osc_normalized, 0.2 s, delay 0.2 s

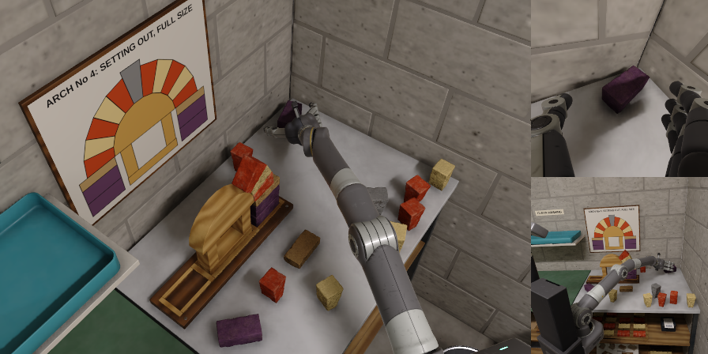R 1049 -122 86, 85 -13 -52, -7 -99 13, 150, tips 0 -88 176, 30 85 178, 0 85 178, -30 86 178. Base. Camera -118 476 1376, 59 -25 -77, -40 -92 -1

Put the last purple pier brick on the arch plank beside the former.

[0.000, 0.000, 0.000, 0.000, 0.000, 0.000, -0.97, 0.000, 0.000, 0.000, 0.000, 0.000, 0.000, 0.000, 0.000, 0.000, 0.000, 0.000, 0.000, 0.000, 0.000, 0.000]
